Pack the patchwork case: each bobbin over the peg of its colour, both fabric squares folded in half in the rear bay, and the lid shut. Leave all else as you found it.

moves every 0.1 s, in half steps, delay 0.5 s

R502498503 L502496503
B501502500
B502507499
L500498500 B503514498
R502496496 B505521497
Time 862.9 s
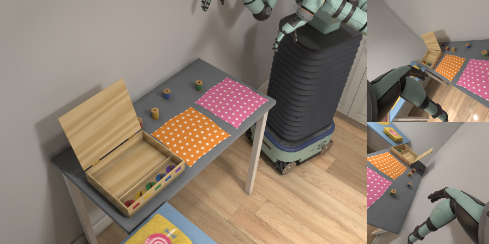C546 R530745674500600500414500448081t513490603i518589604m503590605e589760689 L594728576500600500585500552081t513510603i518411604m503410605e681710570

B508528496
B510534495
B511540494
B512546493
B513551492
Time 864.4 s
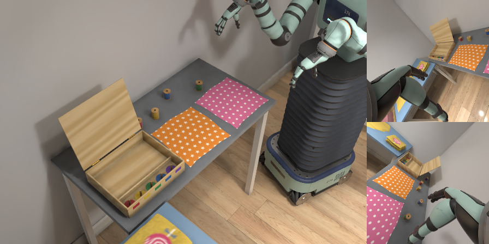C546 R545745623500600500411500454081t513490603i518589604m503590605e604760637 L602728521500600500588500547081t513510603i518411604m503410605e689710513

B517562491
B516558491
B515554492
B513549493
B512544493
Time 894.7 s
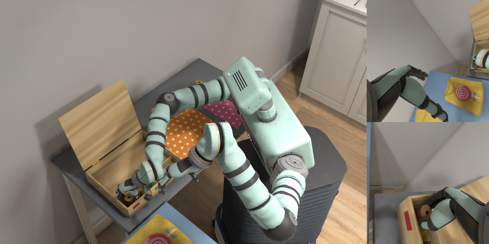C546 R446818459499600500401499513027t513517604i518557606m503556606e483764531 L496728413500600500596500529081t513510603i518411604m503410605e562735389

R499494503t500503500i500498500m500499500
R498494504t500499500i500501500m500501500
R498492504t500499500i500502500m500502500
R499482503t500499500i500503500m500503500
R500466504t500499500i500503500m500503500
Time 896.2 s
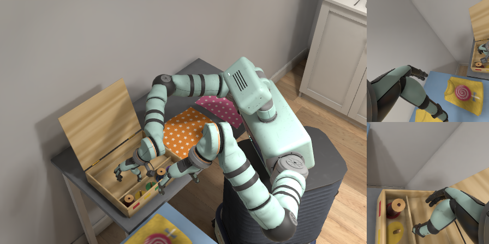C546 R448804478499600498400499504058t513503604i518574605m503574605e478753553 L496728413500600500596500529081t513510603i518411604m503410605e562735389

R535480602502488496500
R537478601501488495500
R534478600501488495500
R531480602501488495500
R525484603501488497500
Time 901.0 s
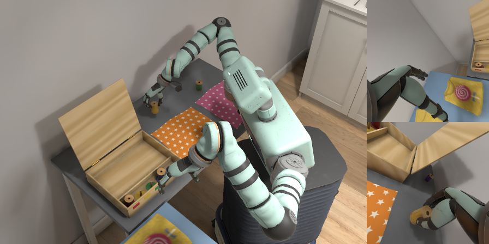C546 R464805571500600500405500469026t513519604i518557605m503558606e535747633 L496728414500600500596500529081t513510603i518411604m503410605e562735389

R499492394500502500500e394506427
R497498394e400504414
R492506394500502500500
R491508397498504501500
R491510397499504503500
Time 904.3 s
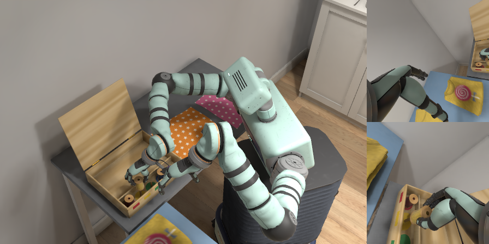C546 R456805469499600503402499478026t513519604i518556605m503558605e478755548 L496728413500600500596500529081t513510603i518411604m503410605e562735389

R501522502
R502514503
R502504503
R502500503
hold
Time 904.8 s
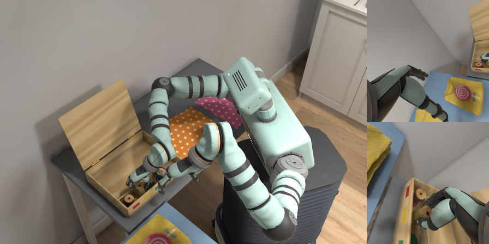C546 R456815469498600503402499478026t513519604i518556605m503558605e477761548 L496728413500600500596500529081t513510603i518411604m503410605e562735389

hold
R501496502t500511498i499494498m500496499
R501494502t500504500i500498500m500499500
Rt500499500i500501500m500501500
R502492503t500499500i500501500m500501500
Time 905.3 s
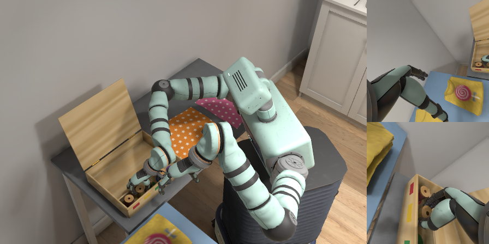C546 R456818469498600503402499478026t513519604i518556605m503558605e477762547 L496728413500600500596500529081t513510603i518411604m503410605e562735389

R502482503t500498500i500502500m500502500
R502468503t500498500i500503500m500503500
R503448512500496500500t500495500i500507500m500506500
R503436529502492499500t500490500i500512500m500511500
R504446560503484501500t500489500i500514500m500512500
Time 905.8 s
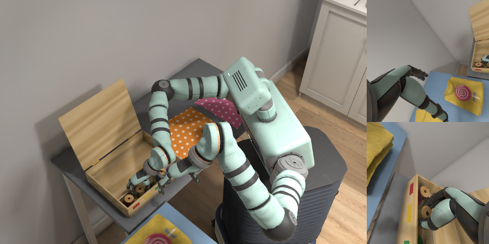C546 R456818469498600503402499478028t513517605i518557605m503559606e477762547 L496728413500600500596500529081t513510603i518411604m503410605e562735389

R509466587502476499500
R510478602503474498500
R511482604503476498500
R515484602504478500500
R518486603504478500500
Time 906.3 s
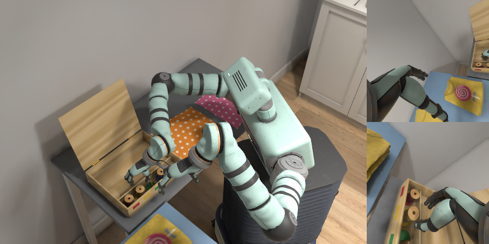C546 R456806476497600504404499471048t513509605i518569606m503569606e477755556 L496728413500600500596500529081t513510603i518411604m503410605e562735389

R519488602506478499500
R519490602506480499500
R519494602504482500500
R519496602504484500500
R518498603506486499500
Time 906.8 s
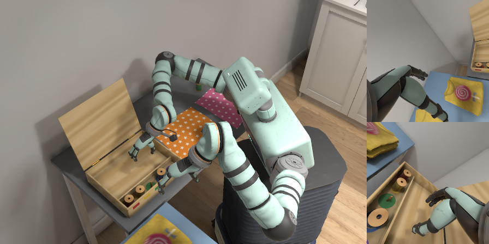C546 R459801504496600506414500450057t513504605i518574605m503574606e482755589 L496728413500600500596500529081t513510603i518411604m503410605e562735389

R518500603506486499500
R510504602505484501500
R503506602505484501500
R488512599506486503500
R470518593505484504500
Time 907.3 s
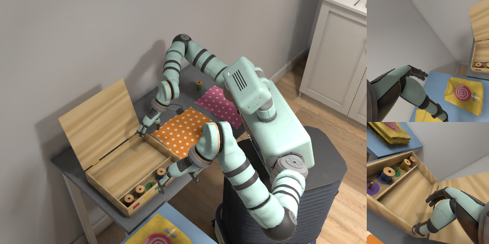C546 R464800529494599509422501437058t513504605i518574605m503574606e496754611 L496728414500600500596500529081t513510603i518411604m503410605e562735389

R445520573505480504500
R423520551506478506500
R411520526504476507500
R405516504504474507500
R404508486504474507500e419530463
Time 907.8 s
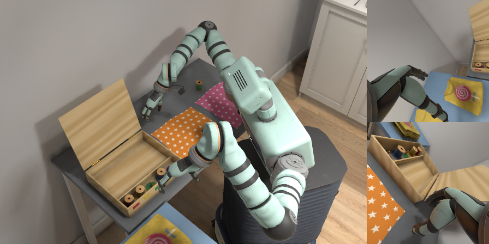C546 R463803557490599513433503426058t513504605i518574605m503574606e522749629 L496728414500600500596500529081t513510603i518411604m503410605e562735389

R406504473502474508500
R412500459501474506500
R417498448501474506500
R428494440500476507500
R443490436500480507500
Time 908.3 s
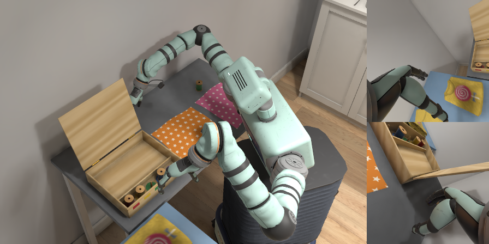C546 R439809566483598512451502413058t513504605i518574605m503574606e516753627 L495728414500600500596500529081t513510603i518411604m503410605e561735389

R463490447500486504500
R482492464499492503500
R494492481499496503500
R500494493501498502500
hold
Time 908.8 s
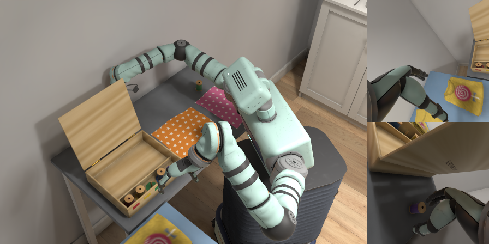C546 R414809552476597507475500403058t513504605i518574605m503574606e491763609 L495728414500600500596500529081t513510603i518411604m503410605e562735389

hold
hold
hold
hold
R503496498
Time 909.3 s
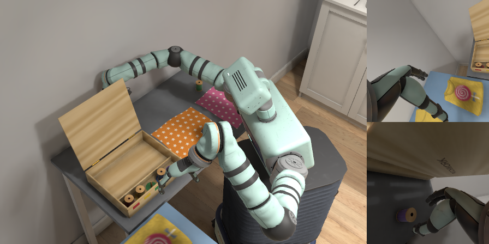C546 R411808547475597506479500402058t513504605i518574605m503574606e488764604 L496728414500600500596500529081t513510603i518411604m503410605e562735389

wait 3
R503510501t500504500i500495500m500495500
R503526501
R503538501m500495500e494514494
R503546501t500503500i500495500m500495500e494518494
R503540501t500504500i500495500m500494500e494522494
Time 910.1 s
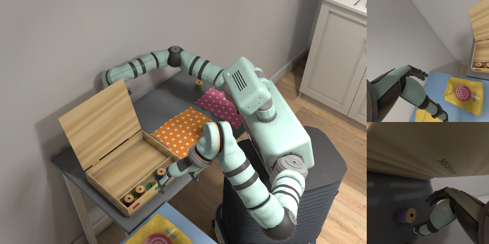C546 R411808546475597506479500402058t513504605i518574605m503574606e488764604 L496728414500600500596500529081t513510603i518411604m503410605e562735389

R503528501i500495500m500494500e497514495
R503512501t500504500i500495500m500494500e497508495
Rt499504500i500495500m500494500
Rt499504500i500495500m500494500
R503496501t500505500i500494500m500494500
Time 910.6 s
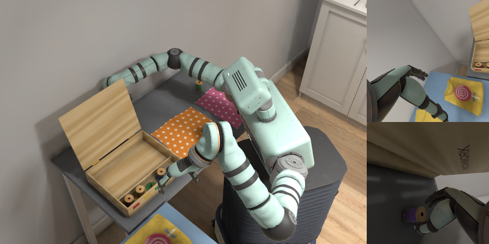C546 R411818546475597506479500402047t513508605i518568605m503568606e488767604 L496728414500600500596500529081t513510603i518411604m503410605e562735389

Rt500505500i500494500m500494500
Rt500505500i500494500m500494500
Rt500500499i500494500m500499499
R503494501t500505499i500498499m500497498
R503484501t501511498i499496498m501496498
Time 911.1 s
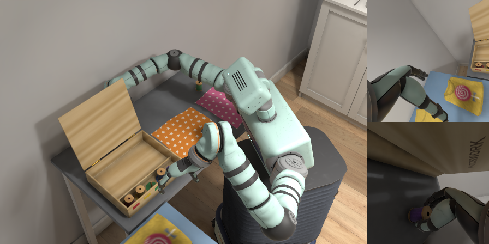C546 R411821546475597506479500402032t513514605i518560606m503558606e488768604 L496728414500600500596500529081t513510603i518411604m503410605e562735389

R504468502t501516497i499494497m501495498
R511454512500506500500t501512498i499495499m500496499
R522448522500514500500t500511498
R540460542502524499500t500511498
R555478556501532497500t500512498i500492498m501494498
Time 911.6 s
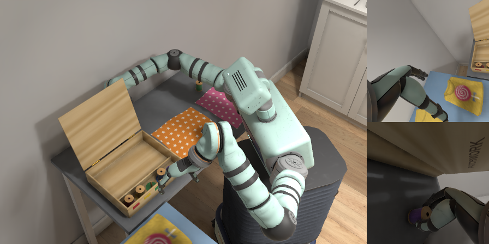C546 R411820547475597506479500402028t513515605i518556605m503555605e488768604 L496728414500600500596500529081t513510603i518411604m503410605e562735389

R566484559501534497500t500514498
R572484553501534497500t500514497i500491497
R579480545501536495500
R584474535501536495500
R588468521501534495500i499492498
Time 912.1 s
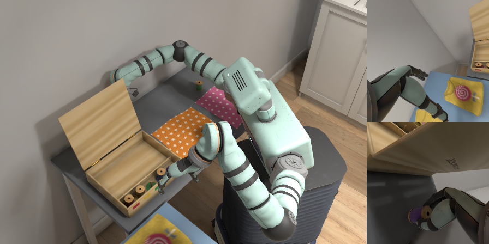C546 R418810554476597510465501406027t513516604i518556606m503556606e493762611 L496728413500600500596500529081t513510603i518411604m503410605e562735389

R592462507501534495500
R591458485501534495500
R585458463501532495500
R574460439501528495500
R558468420502524496500
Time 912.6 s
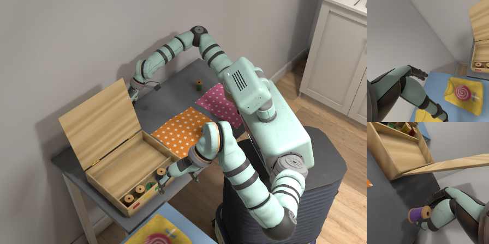C546 R439805567483597518436503423027t513516604i518555605m504556606e513753625 L496728414500600500596500529081t513510603i518411604m503410605e562735389

R542478409501520497500e412496447
R533486400501518497500e398492427
R525496398502518499500
R519506397501518502500
R519512397499516503500
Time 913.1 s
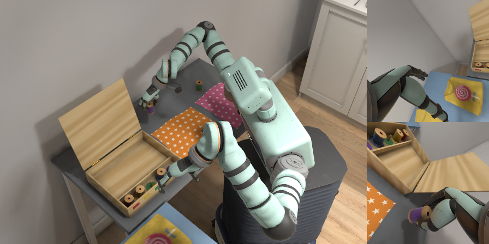C546 R461795558492597523416506446027t513516604i518556605m504556606e520749628 L496728414500600500596500529081t513510603i518411604m503410605e561735389

R523518399498516504500
R530522404499516505500
R540524410499516505500
R549524421499514505500
R554520434499510505500
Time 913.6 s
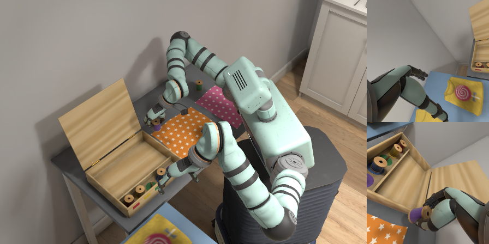C546 R469794530496597525408506462027t513516604i518556605m504556606e494747607 L496728413500600500596500529081t513510603i518411604m503410605e562735389

R546512455500506504500
R530504476499504503500
R516500491
Rt501512498i499493498
Rt501510498i500495498m500495498
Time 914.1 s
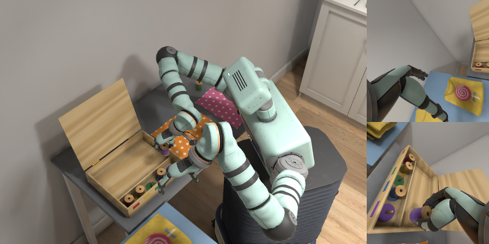C546 R480802503495597525403501476027t513516604i518556605m504556606e482740567 L496728413500600500596500529081t513510603i518411604m503410605e562735389

hold
hold
hold
hold
R500496504
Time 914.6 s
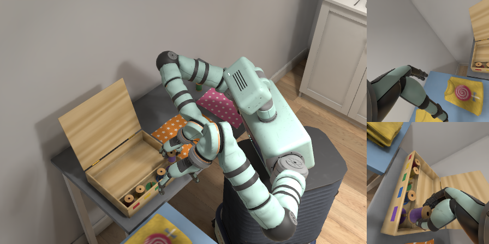C546 R484803500494597525403500478027t513516604i518556605m503556606e483737560 L496728413500600500596500529081t513510603i518411604m503410605e562735389

hold
hold
hold
R501510502
R498524504
R498528504
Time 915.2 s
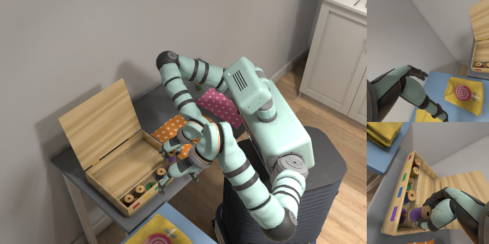C546 R484803500494597525403500478027t513516604i518556605m503556606e483738561 L496728413500600500596500529081t513510603i518411604m503410605e562735389

R501528502
R503530501
R503532501
R501530502e491532492
R502528503e492530493
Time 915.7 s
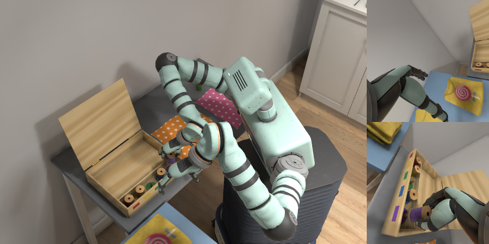C546 R484807500494597525403500478027t513516604i518556605m503556606e482739560 L496728413500600500596500529081t513510603i518411604m503410605e562735389

R502522503e492526498
R501514502500500500500e493522500
R501506502t499510498i499495499
hold
hold
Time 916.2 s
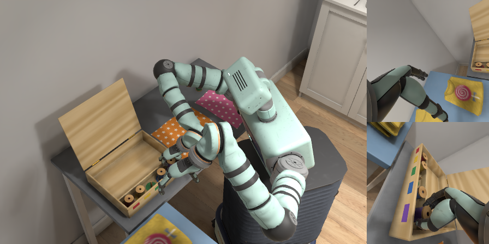C546 R484817500494597525402500478027t513516604i518556605m503556606e479747557 L496728413500600500596500529081t513510603i518411604m503410605e562735389

R502496503t499508499i500496499m500497499
Rt500503500i500498500m500499500
Rt500499500i500501500m500501500
R502494503t500499500m500501500
R502484503t500498500i500502500m500502500
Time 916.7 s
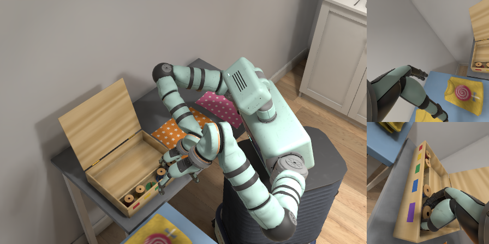C546 R484819500494597526402500478027t513516604i518556605m503556606e479749557 L496728413500600500596500529081t513510603i518411604m503410605e562735389

R501472502t500498500i500502500m500502500
R503454501t500496500i500504500m500504500
R508438502t500497500i500504500m500504500
R529444511t499500500i500504500m500506500
R549462518t499502500i500503500
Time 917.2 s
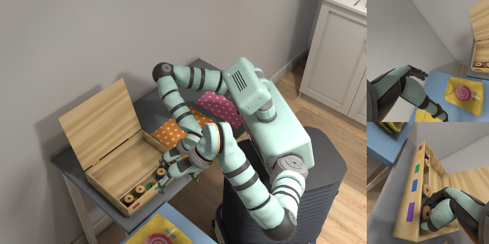C546 R484818500494597525402500478031t514514604i518558605m503557606e479748557 L496728413500600500596500529081t513510603i518411604m503410605e562735389

R546476515m500503499
R531486510t500502500
Ri499501500
R504496502
hold
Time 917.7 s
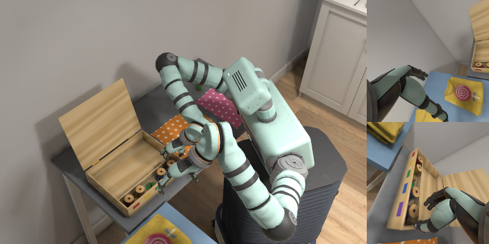C546 R488806502494597525403499478038t513512604i518562605m503563606e482739559 L496728413500600500596500529081t513510603i518411604m503410605e562735389

hold
hold
B499500495
B497500487
B495501477
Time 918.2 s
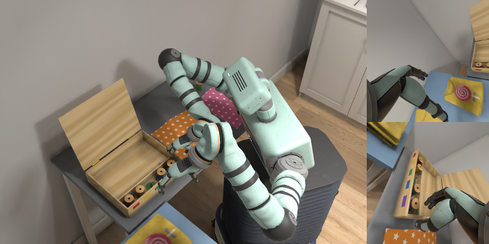C546 R493804503494597525402500478038t513514604i517564605m503565605e485733558 L496728413500600500596500529081t513510603i518411604m503410605e561735389

B494501468
B492501459
B490501451
B489501445
B487501438
B486502432
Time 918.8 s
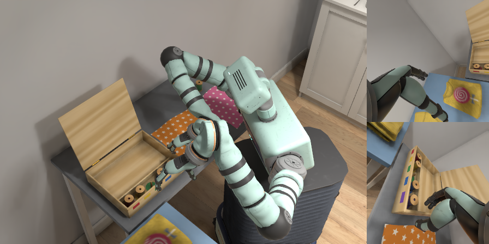C546 R494804508495596526402500482038t513514604i517564605m503565605e488733563 L493728417500600500597500525081t513510603i518411604m503410605e558735390

B486502428
B485502424
B484502423
B484502422
B484502422
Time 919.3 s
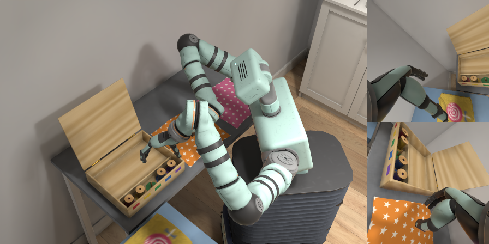C546 R500804529500597526400500501038t513514604i517564605m503565605e505733584 L481728441500600500600500506081t513510603i518411604m503410605e539735402

B484502422
B485502425
B485502429
B486502433
B488502439
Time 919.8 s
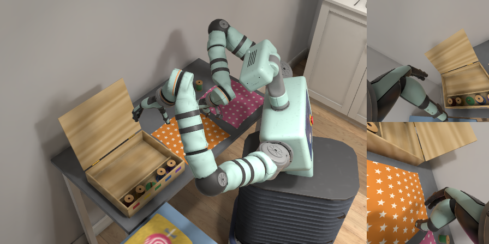C546 R519804561508597525406500533038t513514604i517564605m503565605e545733613 L473728484500600500596500473081t513510603i518411604m503410605e513735430

B489501445
B490501453
B492501461
B494501469
B496500478
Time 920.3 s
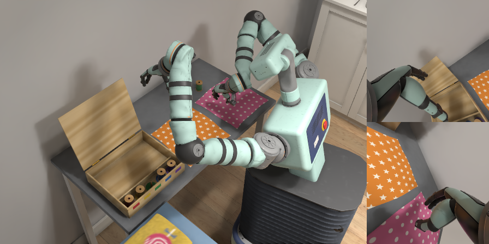C546 R540804581514597522417500556038t513514604i517564605m503565605e575733624 L476728517500600500587500450081t513510603i518411604m503410605e503735452

B497500488
hold
hold
hold
hold
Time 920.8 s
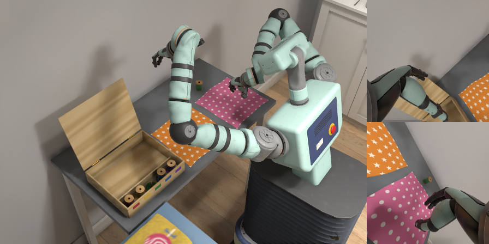C546 R558804591518597519429500570038t513514604i517564605m503565605e601733627 L484728540500600500576500435081t513510603i518411604m503410605e498735472

hold
L508504509t500499500i500501500m500502500
L511516524500498500500t500493501i500507501m500507500
L518532543500494500500t500489501i500512501m500512500
L521546561500492500500t500490501i500513501m500512500
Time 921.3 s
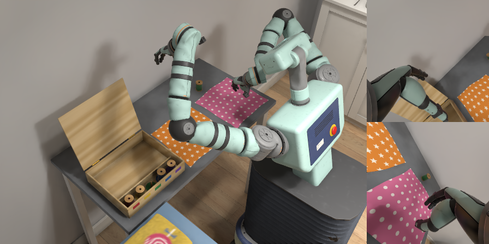C546 R559804591518596519430500571038t513514604i517564605m503565605e602733627 L484728542500600500575500434081t513510603i518411604m503410605e498735473

L525554571500492500500i500505500m500505500
L527558575500494500500t500495500i500504500m500505500
L528562574500494500500i500501500m500501500
L528564574500492500500t500492500i500505500m500503500e489528562
L527564572500492500500t500499500i500501500m500501500e492530567
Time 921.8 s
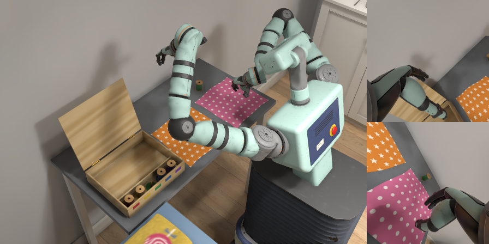C546 R559804591518596519430500571038t513514604i517564605m503565605e601733627 L486734549500600500577500437071t513503604i518420605m503419605e496737478

L527564575503492501500t500494500i500504500m500503500
L526564573503492501500t500502500i500499500m500501500
L527564572500492500500
L528564569501492502500i500498500
L528564569503494501500
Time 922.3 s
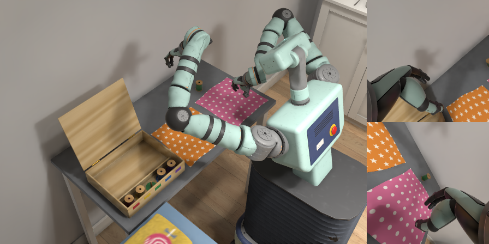C546 R559804591518597519430500571038t513514604i517564605m503565605e601733627 L493752569501600499582499442056t513494605i518427606m504425605e494742494

L528566569502494499500e516544572
L526568570500492500500e521546573
L528566569501492502500e527544572
L530568568503492501500
L529566566503492501500
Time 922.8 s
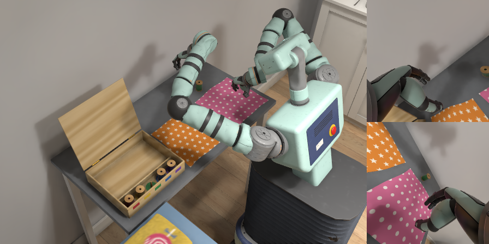C546 R559804591518597519430500571038t513514604i517564605m503565605e601733627 L499769588500600499586499449056t513495605i518427606m504426605e495747508

L528568565501492502500
L529564562503492501500
L526558554504492502500
L519542537
L512524521503498501500
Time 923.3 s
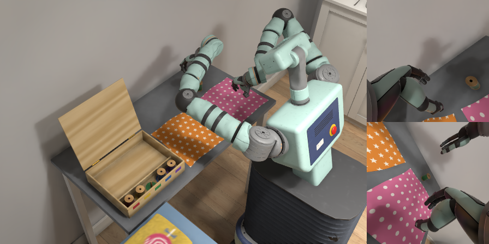C546 R559804592518597519430500571038t513514604i517564605m503565605e601733627 L506789608501600499589499455057t513495605i518426606m504426605e502757528

L505508509
L500500500
hold
hold
L501496497500498500500
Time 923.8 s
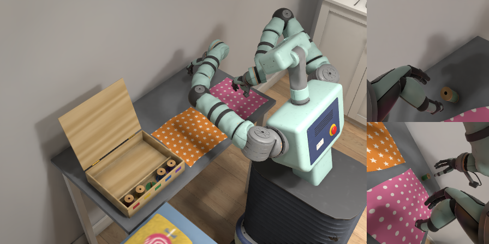C546 R559804592518597519430500571038t513514604i517564605m503565605e601733627 L513806624500600499592500461057t513495605i518426606m504426605e514767543

hold
L502502496t500496500i500504500m500505500
L502514496
L502530499t500496500i500504500m500505500
L502542499t500496500i500504500m500505500
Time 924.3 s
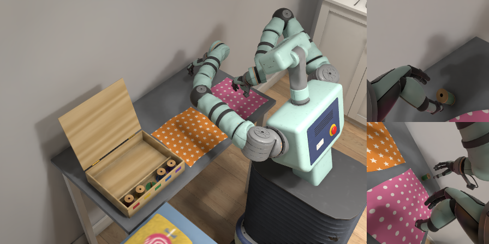C546 R559804592518597519430500571038t513514604i517564605m503565605e601733627 L513808626500600500592500462057t513495605i518426606m504426605e515768544

L501542497t500496500i500505500m500505500
L501534497t500496500m500505500
L501520497t500496500i500505500m500505500
Lt500496500i500505500m500505500
L502498496t500496500i500506500m500505500
